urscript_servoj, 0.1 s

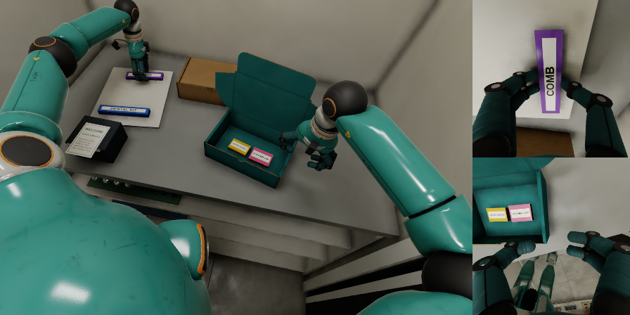R joints 102 47 -70 92 -85 85 -37, 507 -52 151, 12 13 -99, 26 -96 -9, 44, tips 0 -31 130, 12 30 131, -12 30 131. L joints 65 76 -54 44 -89 86 23, 485 633 25, 0 0 -100, 75 67 0, 30, tips 0 22 145, 12 -26 145, -12 -24 146. Torso joints 471. Base. Camera 110 -141 667, 45 33 -83, 68 -73 7
servoj([1.7723, 0.8175, -1.2271, 1.6103, -1.4860, 1.4870, -0.6498]) # right
rq_move(166) # right
set_thumb([0.000, -0.031, 0.130]) # right
set_index([0.012, 0.030, 0.131]) # right
set_middle([-0.012, 0.030, 0.131]) # right
servoj([1.1424, 1.3321, -0.9403, 0.7604, -1.5590, 1.4986, 0.4068]) # left
rq_move(194) # left
set_thumb([0.000, 0.022, 0.145]) # left
set_index([0.012, -0.026, 0.145]) # left
set_middle([-0.012, -0.024, 0.146]) # left
set_torso([0.471])
set_base([0.000, 0.000, 0.0000])

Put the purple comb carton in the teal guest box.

servoj([1.1569, 1.3401, -0.9406, 0.7645, -1.5614, 1.5165, 0.4087]) # left
rq_move(223) # left
set_thumb([0.000, 0.012, 0.142]) # left
set_index([0.012, -0.022, 0.145]) # left
set_middle([-0.012, -0.013, 0.144]) # left
set_base([0.000, 0.000, 0.0001])
